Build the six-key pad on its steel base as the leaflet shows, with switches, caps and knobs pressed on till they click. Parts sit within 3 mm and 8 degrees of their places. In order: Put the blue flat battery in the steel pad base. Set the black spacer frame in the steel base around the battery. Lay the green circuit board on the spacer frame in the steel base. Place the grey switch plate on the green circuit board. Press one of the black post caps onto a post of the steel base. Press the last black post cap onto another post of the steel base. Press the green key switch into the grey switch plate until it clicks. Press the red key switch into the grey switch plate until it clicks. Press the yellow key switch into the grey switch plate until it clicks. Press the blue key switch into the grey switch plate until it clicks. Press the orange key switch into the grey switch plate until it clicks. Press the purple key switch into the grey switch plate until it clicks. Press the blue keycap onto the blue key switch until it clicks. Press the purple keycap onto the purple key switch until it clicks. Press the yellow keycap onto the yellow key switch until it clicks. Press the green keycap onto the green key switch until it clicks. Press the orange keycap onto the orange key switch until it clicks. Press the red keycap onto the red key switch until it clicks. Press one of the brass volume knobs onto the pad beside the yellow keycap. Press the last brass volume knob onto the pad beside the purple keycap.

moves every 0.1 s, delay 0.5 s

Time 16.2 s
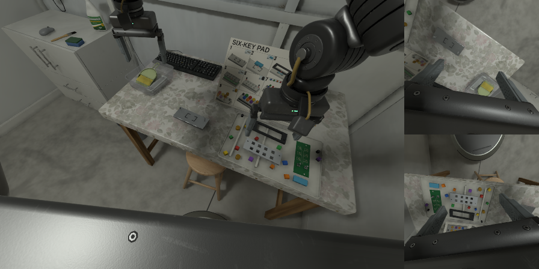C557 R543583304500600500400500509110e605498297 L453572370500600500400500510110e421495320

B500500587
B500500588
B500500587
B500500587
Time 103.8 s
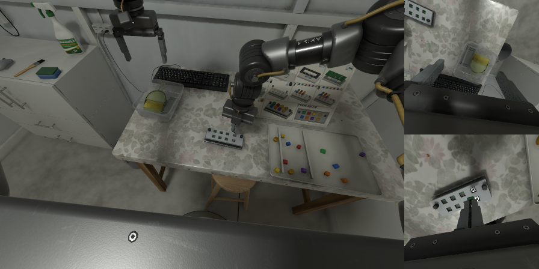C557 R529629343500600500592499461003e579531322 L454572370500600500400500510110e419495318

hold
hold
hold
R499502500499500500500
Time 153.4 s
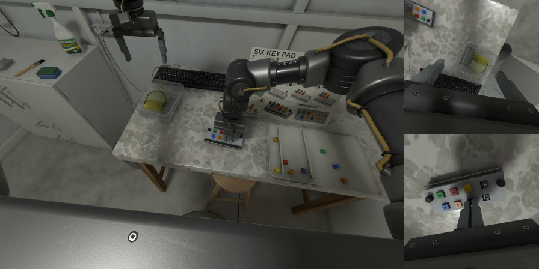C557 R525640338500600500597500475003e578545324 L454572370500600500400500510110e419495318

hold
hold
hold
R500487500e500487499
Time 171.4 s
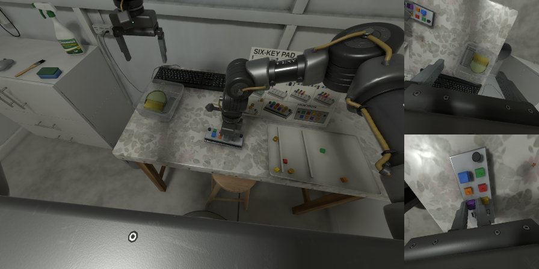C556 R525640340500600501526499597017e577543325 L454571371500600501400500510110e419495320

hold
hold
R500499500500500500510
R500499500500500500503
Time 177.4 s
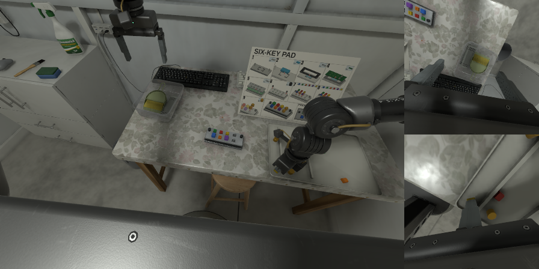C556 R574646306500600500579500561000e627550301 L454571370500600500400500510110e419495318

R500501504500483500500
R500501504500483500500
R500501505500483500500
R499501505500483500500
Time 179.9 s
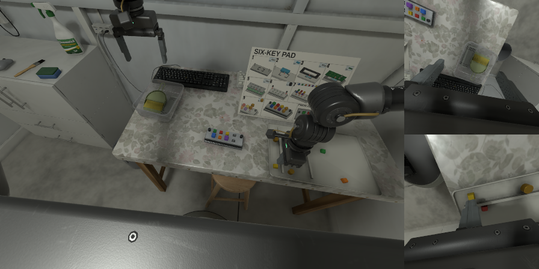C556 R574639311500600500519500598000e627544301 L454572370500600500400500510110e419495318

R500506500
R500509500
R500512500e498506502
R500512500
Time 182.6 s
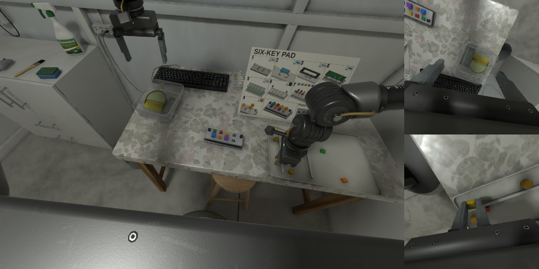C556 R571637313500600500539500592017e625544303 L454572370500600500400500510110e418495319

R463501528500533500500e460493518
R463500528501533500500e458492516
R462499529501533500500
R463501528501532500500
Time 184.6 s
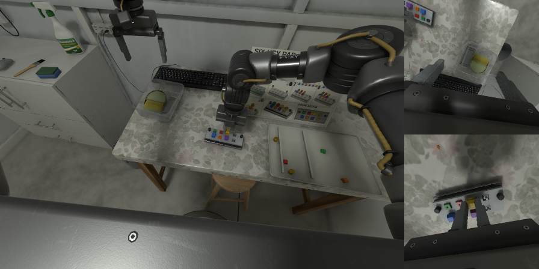C557 R527638346500600500597500474017e578544324 L454571370500600500400500510110e419495318

R500507500499500500500
R500501500
R500500500
hold
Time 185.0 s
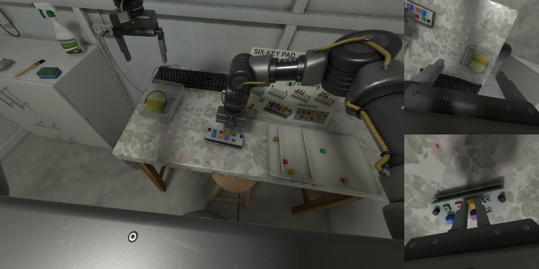C556 R527640347500600501597501475017e578546325 L454571371500600501400500510110e419495319

hold
R500500500500500500510
R500500500500500500504
hold
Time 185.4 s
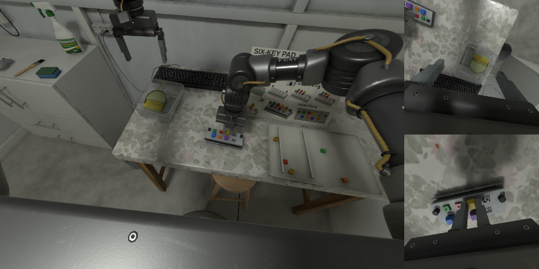C557 R527639346500600500597500475017e578546324 L454571370500600500400500510110e419495318

hold
R500499499
hold
hold
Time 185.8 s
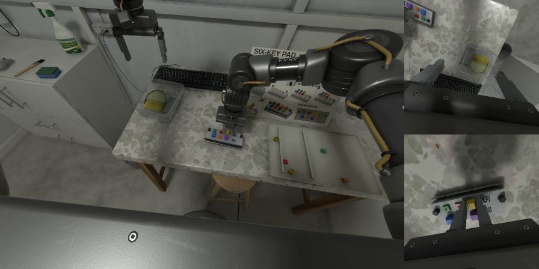C557 R527639346500600500597500475027e578546324 L454571370500600500400500510110e419495318

hold
R500487500500500500504
R501476500e502474498
R509477499e504471497
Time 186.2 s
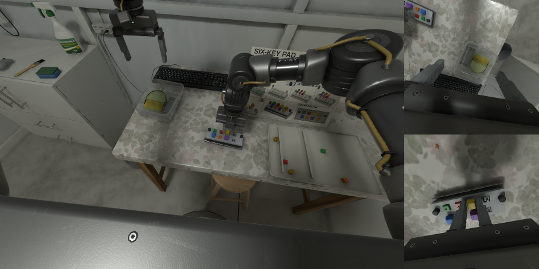C557 R527639346500600500597500475021e578546324 L454571370500600500400500510110e419495318

R518486496e515479495
R531494494500501500500
R542498493499502500500
R550499492499502500500
R553499490500502500500
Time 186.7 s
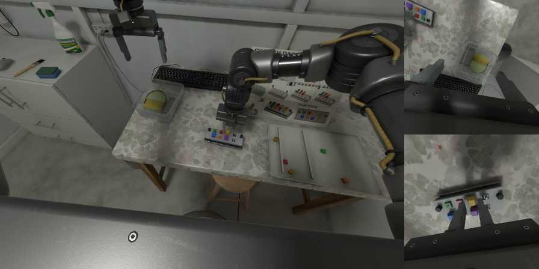C557 R527634346500600500597501475025e578541323 L454571370500600500400500510110e419495318

R555500490500502500500
R555500490500502500500
R554500490500502500500e542495476
R554500490500502499500
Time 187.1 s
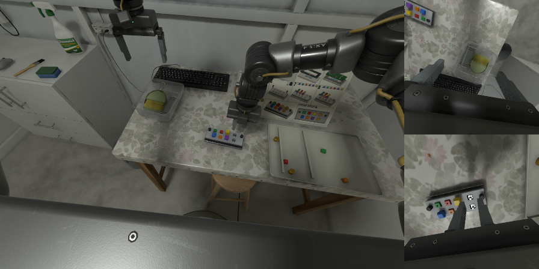C557 R539631344500600500596500474025e589535321 L454571370500600500400500510110e419495318

R554500490500502499500
R553500490500502500500
R553500491500502500500
R555500491500502500500
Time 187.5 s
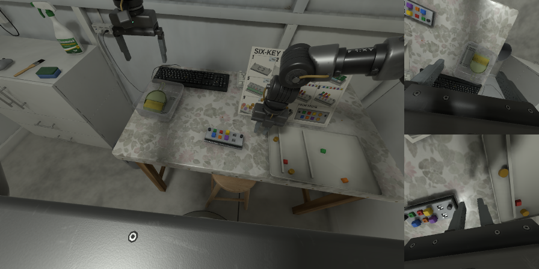C556 R561630340499600500596501471025e609535313 L454571370500600500400500510110e419495318

R555500490500502500500
R554500490500502500500
R553501490500502499500
R552503491500502499500
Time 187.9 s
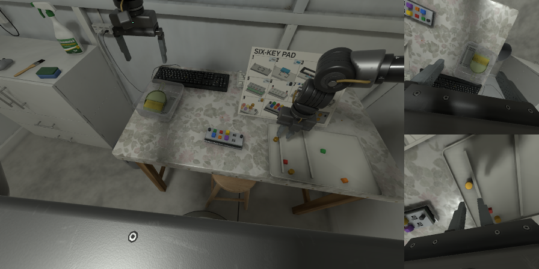C557 R583631336500600500595500468025e626534301 L454571370500600500400500510110e419495318

R548508492
R541514493500501500500
R526518495500501500500
R512517498
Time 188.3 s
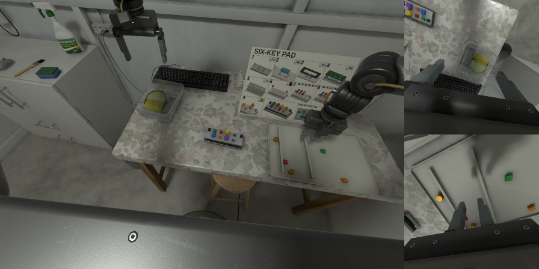C557 R606631332499600500594501466025e639536287 L454571370500600500400500510110e419495318

R503510499500501499500
R500503500
hold
hold
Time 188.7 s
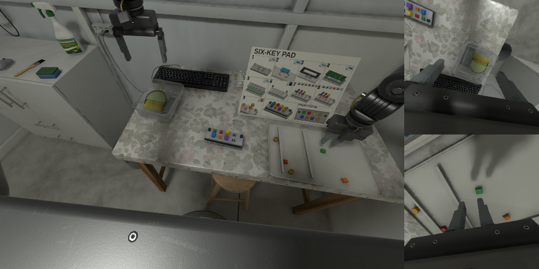C556 R626634329500600500593500464025e646539277 L454571370500600500400500510110e419495318

R500507500
R500515500
R500520499
R499520500
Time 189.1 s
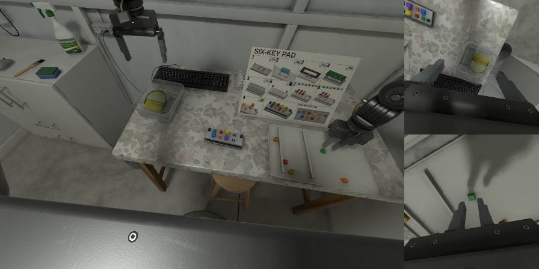C557 R629639328500600500593500463025e647542277 L454571370500600500400500510110e419495318

R500515500
R500509500
hold
R499501500
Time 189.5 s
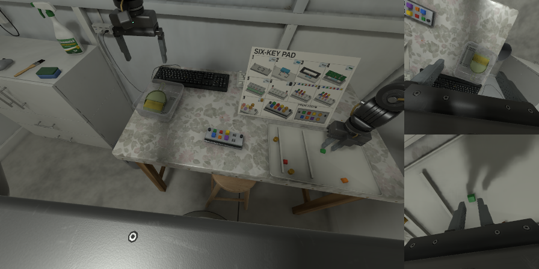C556 R629642328500600500593500463025e647543278 L454571370500600500400500510110e419495318

hold
hold
R500500500500500500475
hold
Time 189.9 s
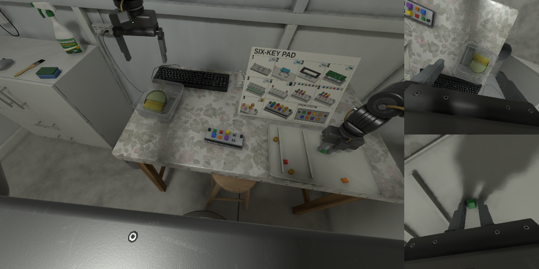C557 R629648328500600500593500463025e646547279 L454571370500600500400500510110e419495318

hold
hold
hold
hold
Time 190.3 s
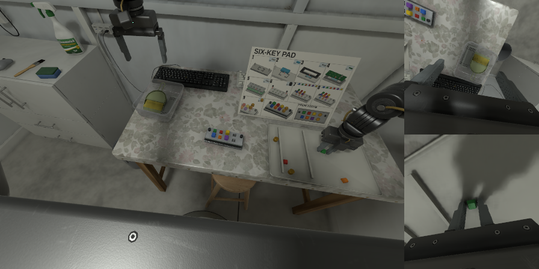C557 R629648328500600500593500463025e646547279 L454571370500600500400500510110e419495318

R500491500e500493499
R499481500e502487496
R493470501500499500500e500483498
R485465502
R470470505499498500500
R456479508
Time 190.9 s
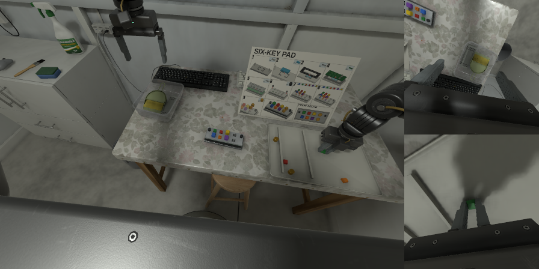C557 R629648328500600500593500463017e646547279 L454571370500600500400500510110e419495318

R448489510500498500500
R445496510
R446499510500498501500e475496531
R446499510e470494533
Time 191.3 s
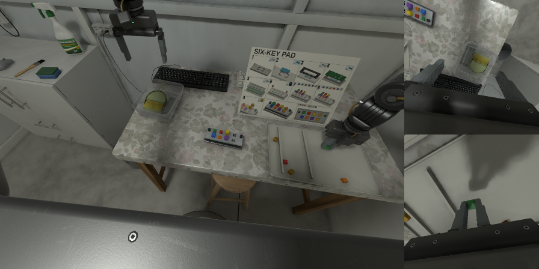C556 R626638329500600501593500463017e646541278 L454572371500600500400500510110e418495318

R445500510500498500500e467498534
R444500510e465501533
R446500510500499500500e463501531
R446500511500498501500e461500529
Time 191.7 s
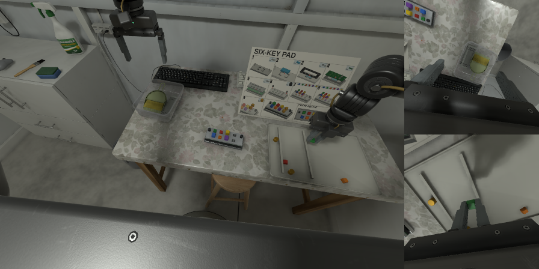C557 R606632332500600500594500465017e639538288 L454572370500600500400500510110e419495318

R446500511
R445500510500498500500
R446500510
R445499510500498500500
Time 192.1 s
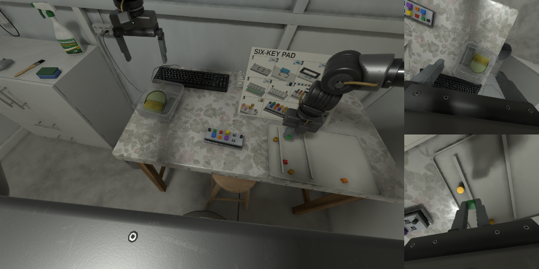C557 R583632336500600500595500468017e626537302 L454572370500600500400500510110e419495318

R447499510
R447500510
R446500510500498501500
R446501510e449501510
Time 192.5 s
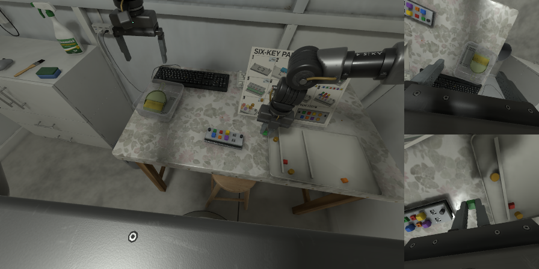C557 R561632341500600500595500470017e608537313 L454571370500600500400500510110e419495318

R449503509501498500500
R457506508
R471510505
R484511503
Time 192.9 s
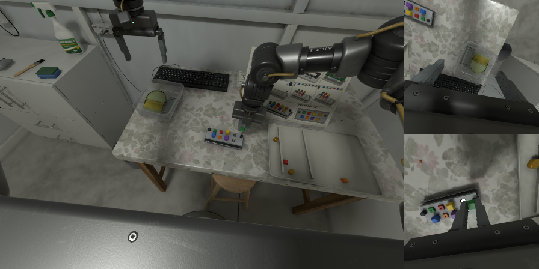C557 R538632345500600499596499472017e588539321 L454571370500600500400500510110e419495318

R495508502500499501500
R499503501
R500500500500500500500
hold
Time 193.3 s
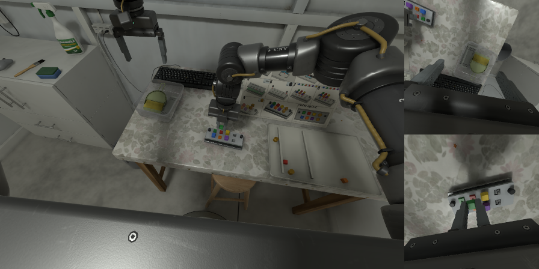C557 R518633348500600500597500474017e568540324 L454572370500600500400500510110e419495318

R500500499
R500502499
R500505499
R500506499
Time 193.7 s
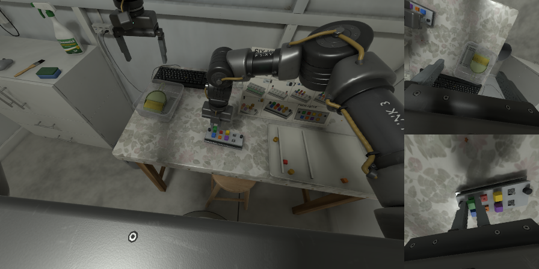C557 R513637349500600500597500475017e563543325 L454572370500600500400500510110e418495318

R500507500
R500511500
R500517500
R499515500
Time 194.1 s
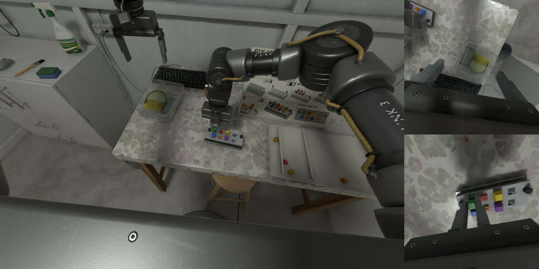C557 R513637349500600500597500475017e563543325 L454572370500600500400500510110e419495318

R499513500
R499507500
R499501500
R499499500
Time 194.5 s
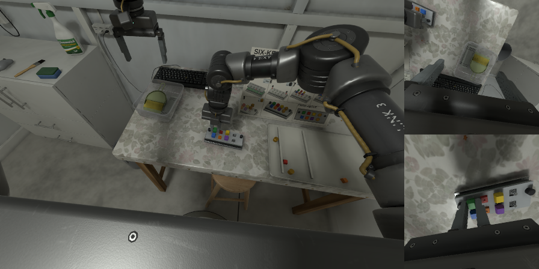C556 R513640349500600500597500474017e563545325 L454572371500600500400500510110e419495319

hold
hold
hold
R499500500500500500510
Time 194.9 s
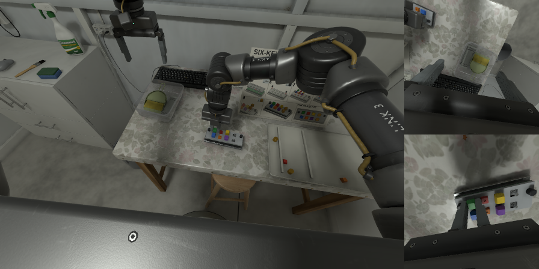C556 R513640350500600501597500474017e563546325 L454572371500600500400500510110e418495319

R499500500500500500503
hold
R497500501
hold
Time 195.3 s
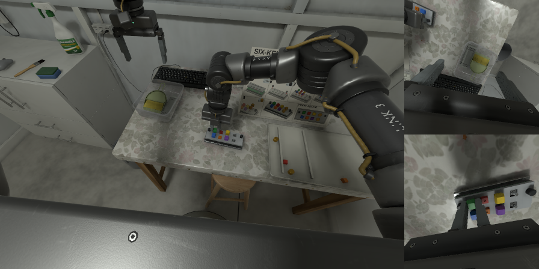C556 R513640349500600500597500474017e563545325 L454572370500600500400500510110e419495318

hold
hold
hold
hold
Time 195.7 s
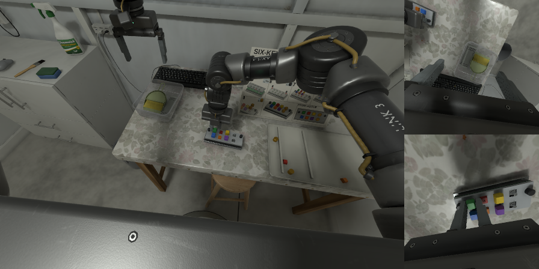C556 R513640349501600500597499474020e562545325 L454572370500600500400500510110e418495319

R499486500
R500475500
R507476497501502501500
R518487491500505501500
R531494487500508500500e533488497
R542497483500511500500e541483494
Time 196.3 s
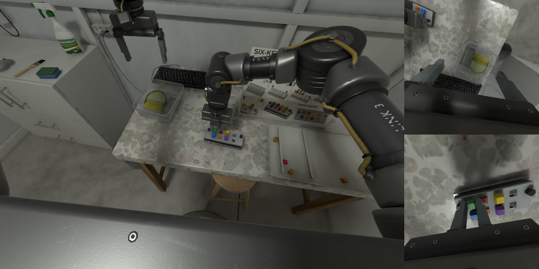C557 R513640349501600500597499474019e563545325 L454572370500600500400500510110e419495318

R548499479499513500500
R552499477499514500500
R553500476500514500500
R554500477500514500500
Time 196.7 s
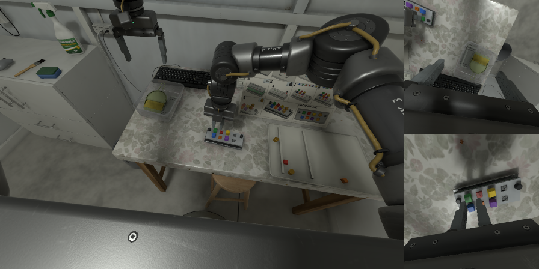C556 R517632348500600500596500472020e569540324 L454572370500600500400500510110e419495319

R553500477499513500500e550498479
R553500477499514500500
R553500476500514500500
R554500476500514500500
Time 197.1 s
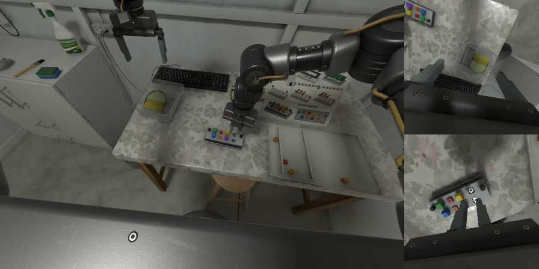C557 R535631339500600500589500455020e588536321 L454572370500600500400500510110e419495318

R554500477500514499500
R553500477499514499500e544499462
R553500476499514500500e541500458
R552499477500513500500
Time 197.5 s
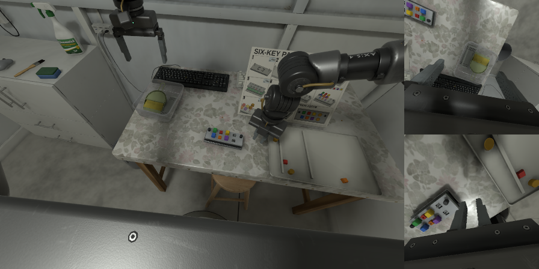C557 R557631330500600500579500438020e610536312 L454572370500600500400500510110e419495318

R554500476500514500500
R553500477500514500500
R554500476499514499500
R553500477500514499500
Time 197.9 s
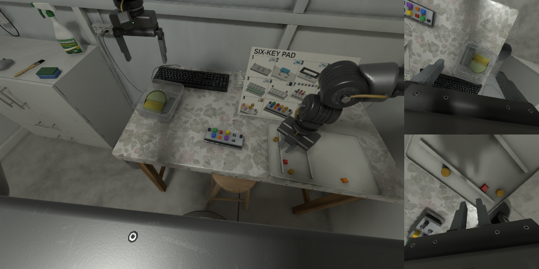C557 R580631320500600500564500423020e630536298 L454572370500600500400500510110e418495318

R552501477500514499500e521506448
R551503477500514500500
R547508480500512500500
R540514483500511499500
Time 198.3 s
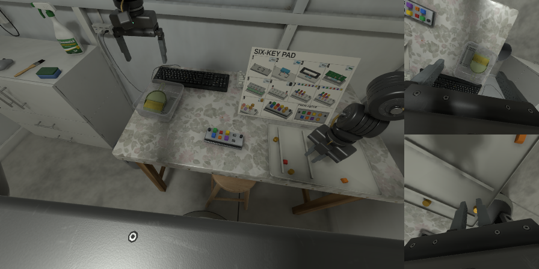C556 R602631311499600500548501412020e647538277 L454572370500600500400500510110e418495318

R526518489499509499500
R513517494500506499500
R504511498500503500500
hold
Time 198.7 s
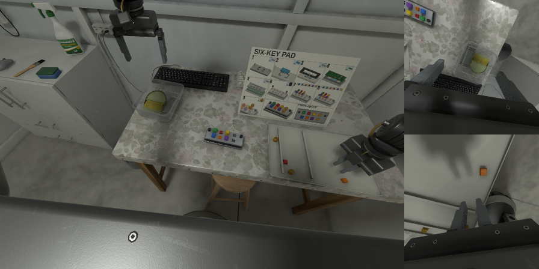C556 R624632301499600500529501404020e656542254 L454572370500600500400500510110e419495318

hold
hold
R499502501500500499505
R499505501
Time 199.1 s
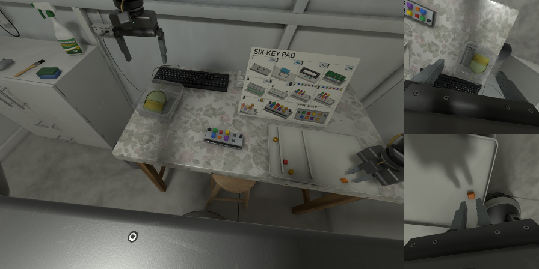C556 R636638296500600500517500401020e658547245 L454572370500600500400500510110e418495318

R499507501
R499508501
R499508500
R500508500
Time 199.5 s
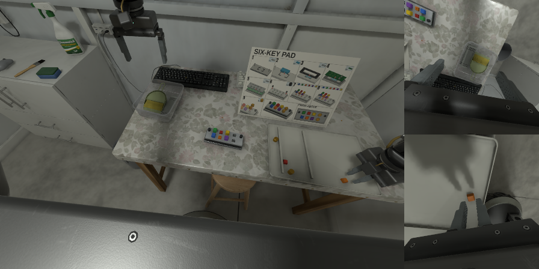C556 R636639296500600500516500401020e658547245 L454572370500600500400500510110e418495318

R500509500
R500512499
R500512500
R500510500
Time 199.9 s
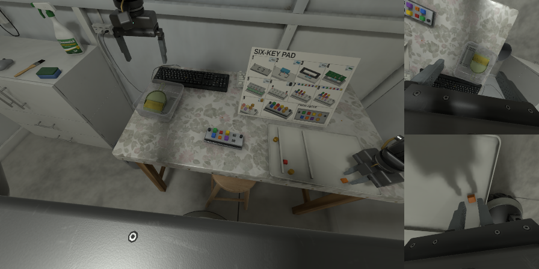C557 R636642296500600500516500401025e658547247 L454572370500600500400500510110e419495318

hold
hold
hold
R500500500500500500475
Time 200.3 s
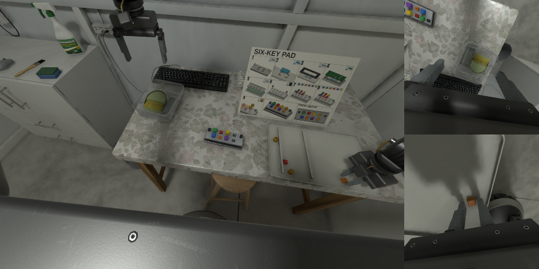C557 R636647296500600500516500401025e658548248 L454572370500600500400500510110e419495318

hold
hold
hold
hold
hold
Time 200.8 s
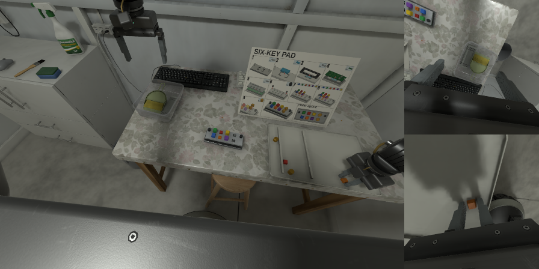C556 R636648296500600500516500401025e658549249 L454572370500600500400500510110e419495318

R500491500
R498481500
R493471502500502500500
R486467505500504500500
R473470511500504500500
R460478515500504500500
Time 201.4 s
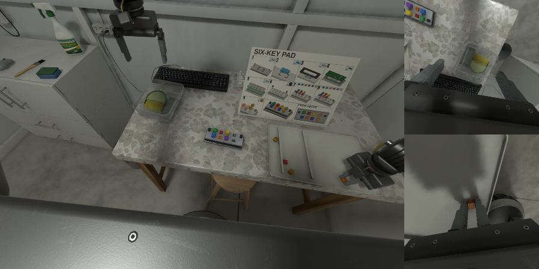C557 R636649296500600500516500401017e658549249 L454572370500600500400500510110e419495318

R453489518499505500500
R450496519499505501500
R449499520500504501500
R449500519500504501500
